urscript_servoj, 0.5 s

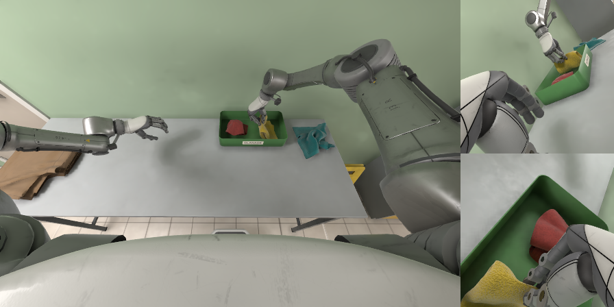R joints 86 32 -126 51 -29 48 98, 710 -156 892, 0 -37 -93, 0 93 -37, 1, tips 16 36 135, 26 53 135, 6 55 137, -11 52 132. L joints 64 75 -115 92 39 38 28, 604 340 918, 22 -41 -88, -42 78 -47, 49, tips 13 -18 134, 25 -83 135, 7 -83 135, -12 -85 132. Torso joints 810. Base. Head 0 57. Camera 127 2 1494, 54 0 -84, 0 -100 0
servoj([1.5012, 0.5592, -2.2043, 0.8871, -0.5073, 0.8355, 1.7056]) # right
rq_move(251) # right
set_thumb([0.016, 0.036, 0.135]) # right
set_index([0.026, 0.053, 0.135]) # right
set_middle([0.006, 0.055, 0.137]) # right
set_ring([-0.011, 0.052, 0.132]) # right
servoj([1.1172, 1.3124, -2.0009, 1.6071, 0.6880, 0.6665, 0.4934]) # left
rq_move(134) # left
set_thumb([0.013, -0.018, 0.134]) # left
set_index([0.025, -0.083, 0.135]) # left
set_middle([0.007, -0.083, 0.135]) # left
set_ring([-0.012, -0.085, 0.132]) # left
set_torso([0.810])
set_base([0.000, 0.000, 0.0000])
set_head([0.0006, 0.9987])

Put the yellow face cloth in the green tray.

servoj([1.4867, 0.5333, -2.2052, 0.8696, -0.5083, 0.8178, 1.7118]) # right
rq_move(255) # right
set_thumb([0.019, 0.061, 0.126]) # right
set_index([0.022, 0.041, 0.130]) # right
set_middle([0.005, 0.046, 0.132]) # right
set_ring([-0.011, 0.051, 0.132]) # right
set_base([0.000, 0.000, -0.0004])
set_head([0.0023, 0.9985])
